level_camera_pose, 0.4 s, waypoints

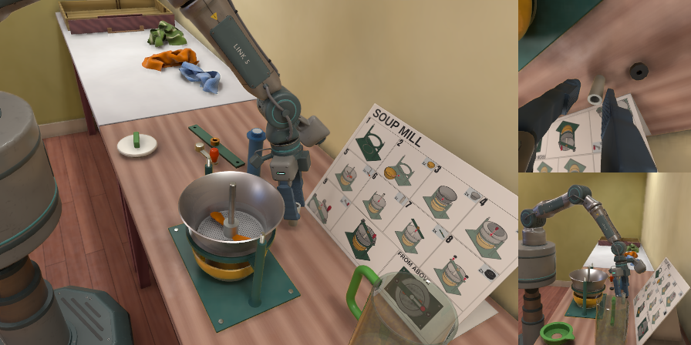R 134 580 662, 28 96 -9, 31 0 95, 40. Camera 1413, 5 60 80, 100 -8 0
R533645416528596491531500595040

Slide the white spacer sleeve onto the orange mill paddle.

R533649414528596491531499595040
